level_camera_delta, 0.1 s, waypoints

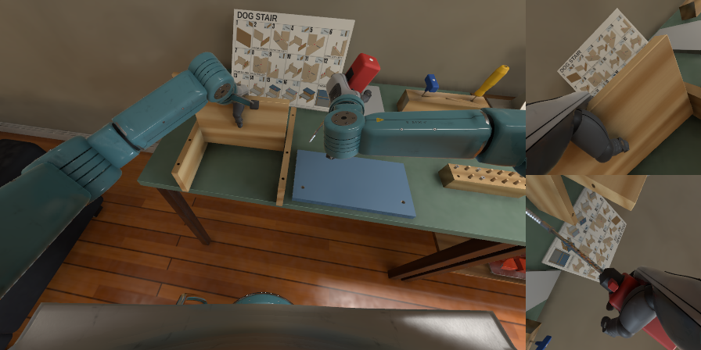R 236 314 469, 78 26 57, -52 -24 82, 0, tips 10 24 123, 20 40 108, 6 30 86. L -62 429 493, 1 100 4, -20 4 -98, 11, tips 16 -22 124, 21 -49 125, 5 -49 125. Base. Camera 1365, 0 83 56, 100 0 0

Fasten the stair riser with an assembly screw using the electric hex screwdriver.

R500499499500500500500t500528495i500491495m501493485 L500496500499500501489t501456480i496532480m500516490 B500499500
